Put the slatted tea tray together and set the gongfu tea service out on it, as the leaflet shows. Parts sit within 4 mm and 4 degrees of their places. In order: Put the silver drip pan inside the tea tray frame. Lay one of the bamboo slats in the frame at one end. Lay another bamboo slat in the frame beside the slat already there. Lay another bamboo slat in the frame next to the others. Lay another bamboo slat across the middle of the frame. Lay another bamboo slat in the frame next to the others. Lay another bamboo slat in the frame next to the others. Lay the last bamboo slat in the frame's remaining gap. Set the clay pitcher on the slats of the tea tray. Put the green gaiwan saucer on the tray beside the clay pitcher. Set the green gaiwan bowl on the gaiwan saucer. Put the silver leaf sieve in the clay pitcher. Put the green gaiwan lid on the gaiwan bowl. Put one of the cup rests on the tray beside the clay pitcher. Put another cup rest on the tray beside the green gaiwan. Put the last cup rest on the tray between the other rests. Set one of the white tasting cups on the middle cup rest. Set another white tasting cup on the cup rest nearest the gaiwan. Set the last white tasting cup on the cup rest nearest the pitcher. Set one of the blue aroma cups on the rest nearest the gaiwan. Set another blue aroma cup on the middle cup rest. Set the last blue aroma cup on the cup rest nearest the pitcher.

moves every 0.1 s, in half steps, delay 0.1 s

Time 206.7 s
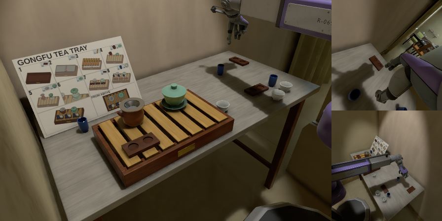C535 R586598540500600499566501575070t515505622i524590623m507590623r491531578l482532570e581547495

R566504596501522498500
R563516593500522500500
R558530583500520500500
R545554567503516500500
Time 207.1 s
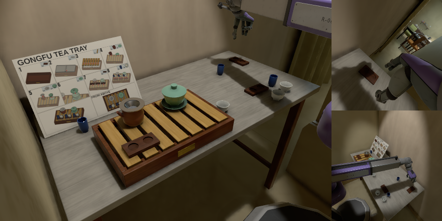C535 R599600560500600499577501563070t515505622i524590623m507590623r491531578l482532570e588549517

R532574546503512500500
R516586524
R508590509
R503586500501500498500
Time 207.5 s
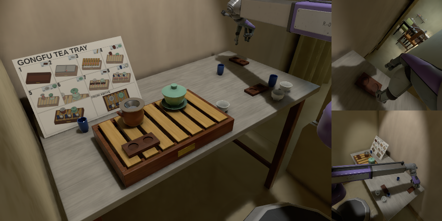C535 R606614571500600499583501556070t515505622i524590623m507590623r491531578l482532570e592561529

R501574498
R500554497
R501534498
R503516497
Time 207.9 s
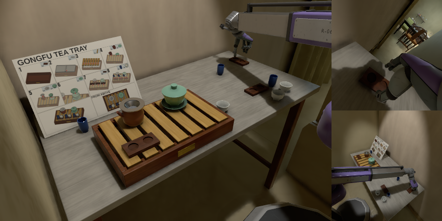C535 R606630571500600500583500556070t515505622i524590623m507590623r491531578l482532570e592575529

hold
hold
hold
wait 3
R498498499
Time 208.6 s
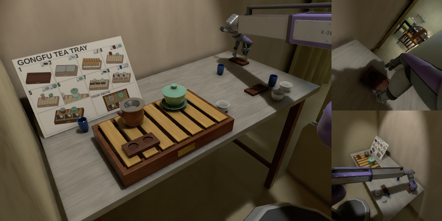C535 R606633571500600500583500556070t515505622i524590623m507590623r491531578l482532570e592577529

hold
R500498497
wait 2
R500506497
R500516494502500501500
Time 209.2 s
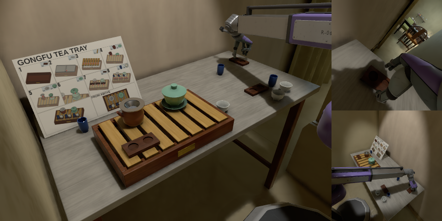C535 R606633571500600500583500556070t515505622i524590623m507590623r491531578l482532570e592577529

R500526494
R500530497
R500526500
R501518498
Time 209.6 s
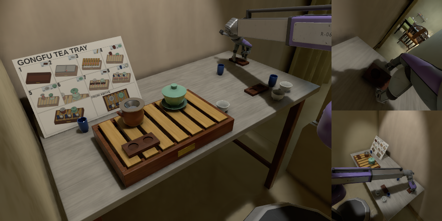C535 R606638571500600500583500556070t515505622i524590623m507590623r491531578l482532570e592582528

hold
R501500498
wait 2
Rt500504500i500498500m500497500
Rt500507500i500494500m500493500
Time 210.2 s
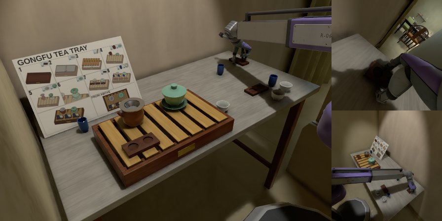C535 R606640571500600500583500556070t515505622i524590623m507590623r491531578l482532570e592584528

Rt500510500i500491500m500490500
Rt500510500i500490500m500489500
Ri500494500m500495500
Rt500497500i500499500m500500499
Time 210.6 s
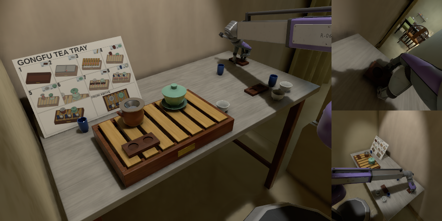C535 R606640571500600500583500556051t515514623i524580623m507580623r491531578l482532570e592584528

Rt500500499i499498500m500497499
Rt501507499i499495500m500493499r501499496l501499497
Rt501513498i499492500m500492499
Rr500499496l502499496
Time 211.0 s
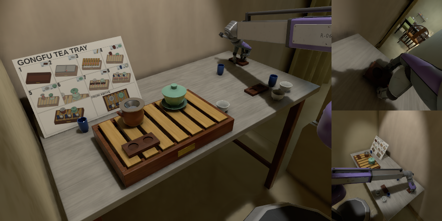C535 R606640571500600500583500556050t515513622i523579623m507578623r491531577l482532568e592584528

Rt501516497i500490499m499490498r500499496l502500496
Rr500499496l501500496
R501488498r500499496l501499496
R501472498t500515497r500499496l500499496
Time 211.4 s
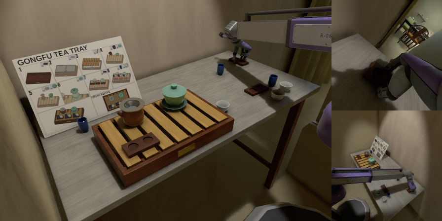C535 R606640571500600500583500556049t515513622i524578623m506577623r492529572l484531563e592584528

R500448497r500499496l501500496
R498426496r500499496
R490414484500496500500r500499496l500500498
R476414466500488500500
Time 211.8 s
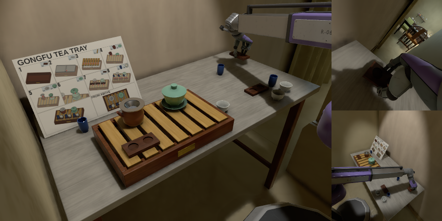C535 R605629570500600500583500556049t515513622i524577623m506577623r492528568l484531558e592576528

R460428445500480500500r500500497l500500499
R445454426500474500500
R437476414500470500500
R432492407499466502500
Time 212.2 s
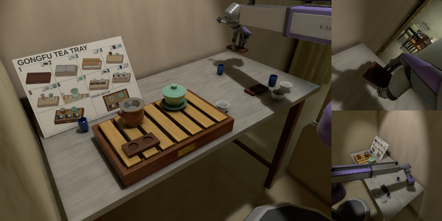C535 R596616558500600500573500568049t515513622i524577623m506577623r492528566l483531557e588563515

R432498407499466502500r500501498
R430500409500466500500
R429498408500466500500
R432498407499466502500
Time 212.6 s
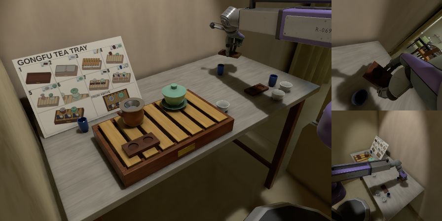C535 R581616539500600501555499584049t515513622i524577623m506577623r492529565l483531557e581562494

R433498409499466502500
R432500410499466502500
R437498417499470502500
R446498428499474502500
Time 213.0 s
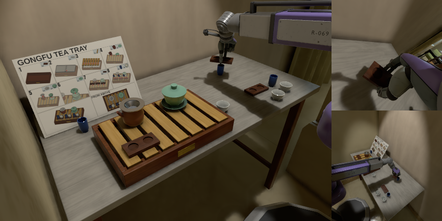C535 R567616520500600500533500594049t515513622i524577623m506577623r492529565l483531556e576562474

R459500444499480502500
R473500461499486502500
R485498477499492502500
R495498490
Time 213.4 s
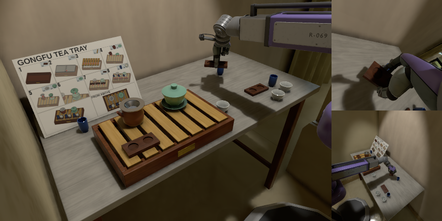C535 R559616510500600500520500598049t515513622i524577623m506577623r492529565l483531556e572562462

hold
hold
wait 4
R502500501
hold
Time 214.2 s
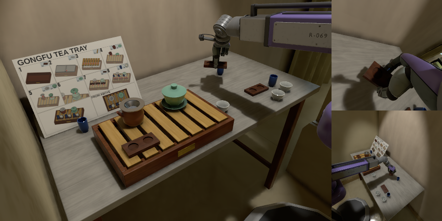C535 R558616509499600500520500598049t515513622i524577623m506577623r492529565l483531556e572562461

R503498500
hold
B499500500
B491501500
B477503500
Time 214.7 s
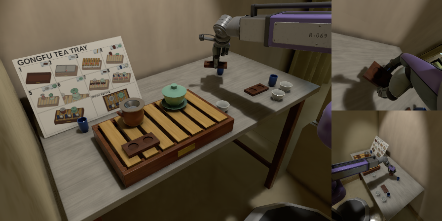C535 R559616509499600500520500598049t515513622i524577623m506577623r492529565l483531556e572562461

B462505500
B451507501
B445508501
B444508500
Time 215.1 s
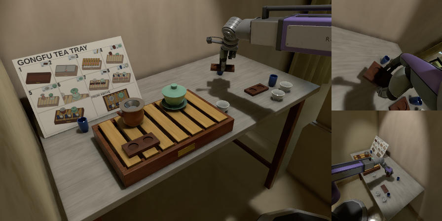C535 R565616500499600500520500598049t515513622i524577623m506577623r492529565l483531556e580562449

B450506500
B462505500
B478503500
hold
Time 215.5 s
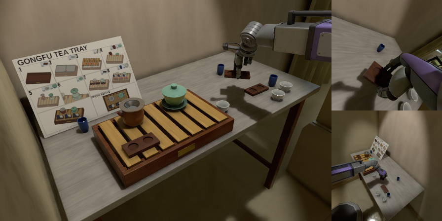C535 R578616480499600500520500598049t515513622i524577623m506577623r492529565l483531556e591562433

hold
hold
hold
hold
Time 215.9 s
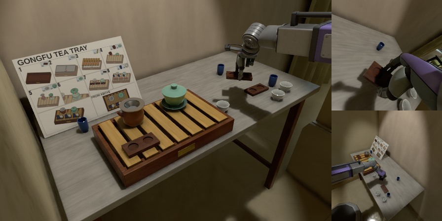C535 R579616479499600500520500598049t515513622i524577623m506577623r492529565l483531556e593562431

R492498488500496500500
R481498473500490500500
R464498450500482500500
R451498434500476500500
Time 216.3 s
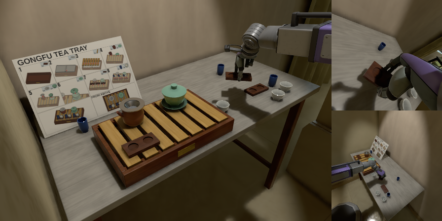C535 R577616476500600500516500599049t515513622i524577623m506577623r492529565l483531556e592562428

R443498422500472500500
R438498415499470502500
R437498414499468502500
R435498413499468502500
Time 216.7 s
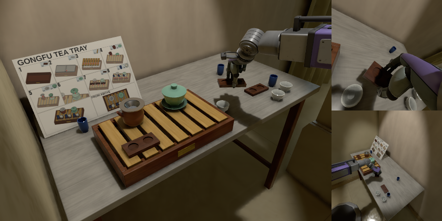C535 R565616461500600500498500600049t515513622i524577623m506577623r492529565l483531556e587562415

R435498413499468502500
R434498412499468502500
R437498414499468502500
R435498413499466502500
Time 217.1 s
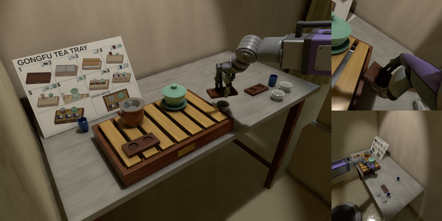C535 R552616443500600500475500597049t515513622i524577623m506577623r492529565l483531556e582562402

R437498414499468502500
R438498418499470502500
R446500428499474502500
R456502441499478502500
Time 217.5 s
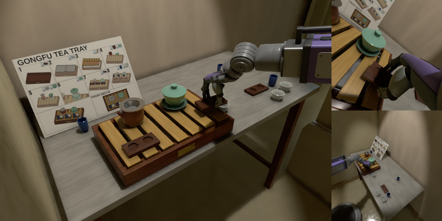C535 R538616425500600500454500589049t515513622i524577623m506577623r492529565l483531556e576562390

R475510465499486502500
R489516485
R498512496499498502500
hold
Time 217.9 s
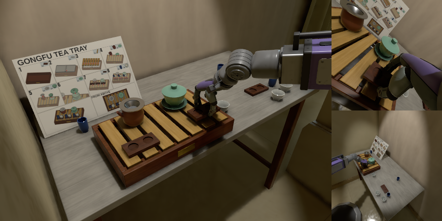C535 R532618417500600500445500583049t515513622i524577623m506577623r492529565l483531556e573563385

hold
R503498503
hold
hold
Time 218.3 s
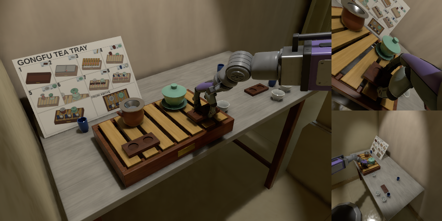C535 R532619417499600500444500583049t515513622i524577623m506577623r492529565l483531556e573564385

hold
R502504501
R503512503498498499500
R503514503
R503512503i498491499m501490498r500500498
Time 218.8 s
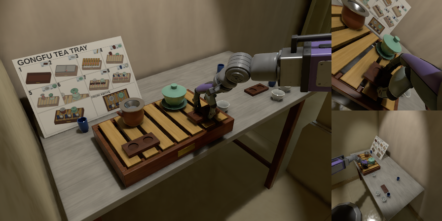C535 R532621417500600499444501583049t515513622i524577623m506577623r492529565l483531556e573565385

R502510501
R503510500
hold
hold
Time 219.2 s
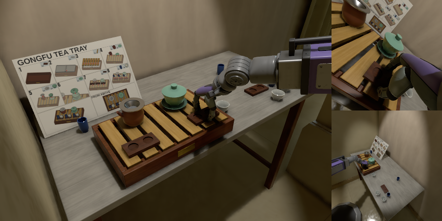C535 R532623417500600499444501583049t515514622i523577623m507577623r492528565l483531556e572567385

hold
R502500501t500511498i499493499m500493498
Rt500504500i500498500m500498500r500500499
Rt500499500i500501500m500501500r500500501
Rr499500500
Rt500499500i500501500m500501500r500500499
Ri500501500m500501500r500500499
Rt500497500i500503500m500503500
Rt500494499i500507500m500508500r500500503l500500502
Rt500492499i500510500m499510500r499501506l499500508
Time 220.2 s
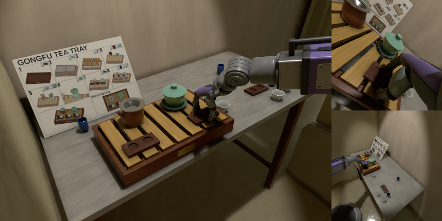C535 R532624417500600499444501583054t515511622i523580623m507580623r492528565l483531557e572567386

Rt500496500l499500507
Rl499501509
Rr500501503
Rr500501503l500501506
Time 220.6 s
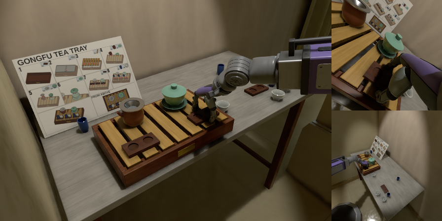C535 R532624417500600499444501583070t515504622i523590623m507590623r492529572l482531564e572567386

Rr500501503
R503496500r500501503
R503484500r500501503l500501502
R504468501
